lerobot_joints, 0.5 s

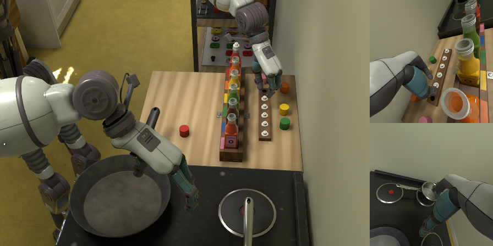R joints 101 49 -83 95 -116 71 -132, 804 -245 325, 0 0 -100, 100 0 0, 119, tips 21 -14 152, 30 130 154, 6 130 155. L joints 81 65 -89 89 79 -37 5, 730 421 61, 0 0 -100, -93 38 0, 13, tips 21 -34 153, 23 -81 155, 9 -54 92. Torso joints 555. Base. Camera 1191 -673 1084, -42 56 -71, 83 55 -5
{"right_j1.pos": 100.5, "right_j2.pos": 49.4, "right_j3.pos": -83.5, "right_j4.pos": 94.5, "right_j5.pos": -116.1, "right_j6.pos": 70.9, "right_j7.pos": -131.8, "right_grip.pos": 100, "right_thumb_x.pos": 21.3, "right_thumb_y.pos": -13.6, "right_thumb_z.pos": 151.9, "right_index_x.pos": 30.0, "right_index_y.pos": 129.6, "right_index_z.pos": 153.6, "right_middle_x.pos": 5.7, "right_middle_y.pos": 130.3, "right_middle_z.pos": 154.5, "left_j1.pos": 81.0, "left_j2.pos": 65.5, "left_j3.pos": -89.0, "left_j4.pos": 89.5, "left_j5.pos": 79.4, "left_j6.pos": -36.5, "left_j7.pos": 4.6, "left_grip.pos": 11, "left_thumb_x.pos": 21.3, "left_thumb_y.pos": -34.2, "left_thumb_z.pos": 152.9, "left_index_x.pos": 22.9, "left_index_y.pos": -81.3, "left_index_z.pos": 154.8, "left_middle_x.pos": 9.0, "left_middle_y.pos": -54.5, "left_middle_z.pos": 92.4, "t1.pos": 554.5, "forward.pos": 0.0, "left.pos": 0.0, "turn_left.pos": 0.0}

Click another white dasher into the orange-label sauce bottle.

{"right_j1.pos": 100.5, "right_j2.pos": 49.4, "right_j3.pos": -83.5, "right_j4.pos": 94.5, "right_j5.pos": -116.1, "right_j6.pos": 70.9, "right_j7.pos": -131.8, "right_grip.pos": 100, "right_thumb_x.pos": 21.2, "right_thumb_y.pos": -13.5, "right_thumb_z.pos": 151.9, "right_index_x.pos": 30.0, "right_index_y.pos": 129.5, "right_index_z.pos": 153.6, "right_middle_x.pos": 5.7, "right_middle_y.pos": 130.2, "right_middle_z.pos": 154.5, "left_j1.pos": 80.9, "left_j2.pos": 65.3, "left_j3.pos": -89.0, "left_j4.pos": 89.2, "left_j5.pos": 79.4, "left_j6.pos": -36.4, "left_j7.pos": 4.5, "left_grip.pos": 11, "left_thumb_x.pos": 21.5, "left_thumb_y.pos": -34.3, "left_thumb_z.pos": 153.0, "left_index_x.pos": 22.7, "left_index_y.pos": -81.1, "left_index_z.pos": 154.8, "left_middle_x.pos": 8.9, "left_middle_y.pos": -54.6, "left_middle_z.pos": 92.3, "t1.pos": 554.4, "forward.pos": 0.2, "left.pos": 0.0, "turn_left.pos": 0.0}
